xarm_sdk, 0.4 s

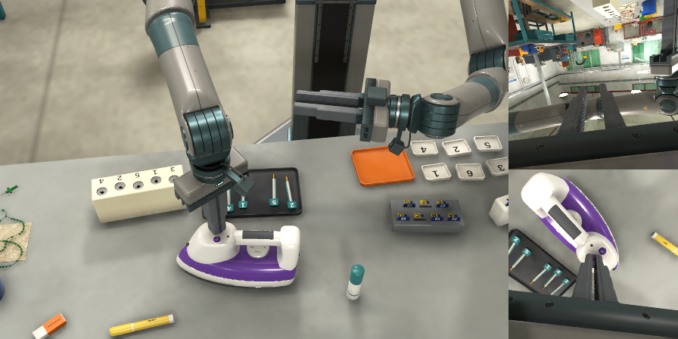R 800 -290 991, -1 -1 -100, 63 -78 0, 5. L 615 -128 1143, -15 -99 -1, 99 -15 0, 24. Camera 1455 -178 1916, -65 -4 -76, -3 100 -2
right.set_servo_cartesian([799.6, -290.5, 991.4, 180.0, 0.8, 39.1])
right.set_gripper_position(33)
left.set_servo_cartesian([615.4, -128.0, 1143.2, -165.7, 89.2, 95.6])
left.set_gripper_position(157)

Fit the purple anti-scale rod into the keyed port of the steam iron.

right.set_servo_cartesian([799.8, -289.7, 990.9, 180.1, 0.8, 39.1])
right.set_gripper_position(133)
left.set_servo_cartesian([615.7, -128.1, 1142.8, -165.4, 89.2, 95.9])
